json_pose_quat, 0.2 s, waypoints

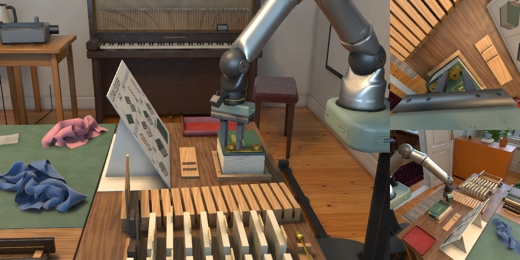R 521 292 101, 0 0 -100, 84 -54 0, 33. Base. Camera 689 1434 575, -5 -93 -35, -100 6 1
{"arm": {"position": [0.521, 0.292, 0.101], "rotation": [0.001, -0.879, -0.477, 0.000], "gripper": 0.033}, "base": [0.000, 0.000, 0.000]}

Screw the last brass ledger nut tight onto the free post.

{"arm": {"rotation": [0.001, -0.790, -0.613, 0.000], "gripper": 0.032}}
